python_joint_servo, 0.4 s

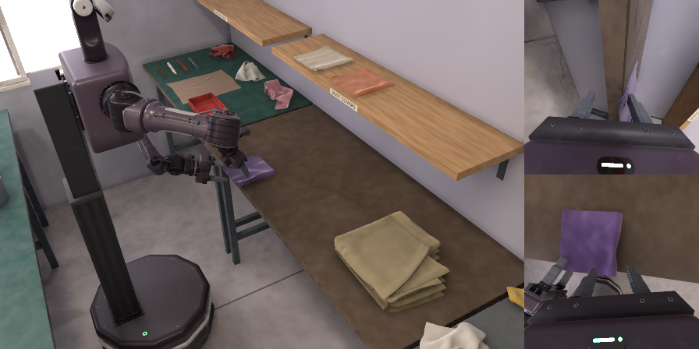R joints 86 49 -115 118 -48 -30 138, 439 -143 81, 34 13 -93, 21 -97 -6, 55. L joints 16 25 -93 85 57 -20 -54, 430 -1 -19, 89 -30 -34, 33 -11 94, 59. Torso joints 766. Base. Camera -120 -1565 1176, 33 73 -59, 89 -46 -7
right.servo_j([1.500, 0.862, -2.010, 2.062, -0.843, -0.518, 2.402])
right.gripper.move(0.055)
left.servo_j([0.281, 0.438, -1.621, 1.478, 0.996, -0.357, -0.935])
left.gripper.move(0.059)
torso.move(0.766)
base.move(0.000, 0.000, 0.000)

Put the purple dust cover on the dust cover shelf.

left.servo_j([0.282, 0.461, -1.620, 1.547, 1.010, -0.381, -0.975])
